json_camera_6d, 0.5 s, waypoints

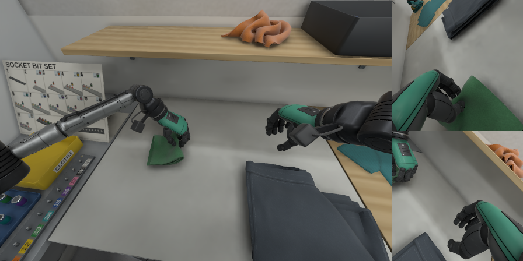R 209 21 413, -2 58 81, -21 -80 56, 32, tips 15 23 125, 21 70 125, 4 71 125, -13 71 122, -27 72 110. L -74 48 583, -10 66 74, -99 -12 -4, 6, tips 17 -40 122, 21 -61 125, 4 -61 126, -13 -56 122, -28 -57 109. Base. Head 8 38. Camera 1296, -2 -70 -71
{"right": {"position": [0.209, 0.021, 0.413], "rotation": [-0.977, 0.164, -0.135, -0.212, -0.798, 0.564], "gripper": 0.032, "thumb": [0.015, 0.023, 0.125], "index": [0.021, 0.070, 0.125], "middle": [0.004, 0.071, 0.125], "ring": [-0.013, 0.071, 0.122], "little": [-0.027, 0.072, 0.110]}, "left": {"position": [-0.074, 0.048, 0.583], "rotation": [-0.063, 0.742, -0.668, -0.992, -0.117, -0.036], "gripper": 0.006, "thumb": [0.017, -0.040, 0.122], "index": [0.021, -0.061, 0.125], "middle": [0.004, -0.061, 0.126], "ring": [-0.013, -0.056, 0.122], "little": [-0.028, -0.057, 0.109]}, "base": [0.000, 0.000, 0.000], "head": [0.140, 0.662]}

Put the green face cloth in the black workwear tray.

{"right": {"position": [0.209, 0.021, 0.413], "rotation": [-0.977, 0.164, -0.135, -0.212, -0.798, 0.564], "gripper": 0.032, "thumb": [0.015, 0.023, 0.124], "index": [0.021, 0.070, 0.125], "middle": [0.004, 0.070, 0.125], "ring": [-0.012, 0.071, 0.122], "little": [-0.027, 0.072, 0.110]}, "left": {"position": [-0.076, 0.038, 0.574], "rotation": [-0.062, 0.741, -0.669, -0.996, -0.094, -0.012], "gripper": 0.000, "thumb": [0.018, -0.058, 0.114], "index": [0.020, -0.048, 0.120], "middle": [0.004, -0.053, 0.122], "ring": [-0.013, -0.054, 0.122], "little": [-0.027, -0.057, 0.109]}, "base": [0.000, 0.000, 0.000], "head": [0.139, 0.662]}
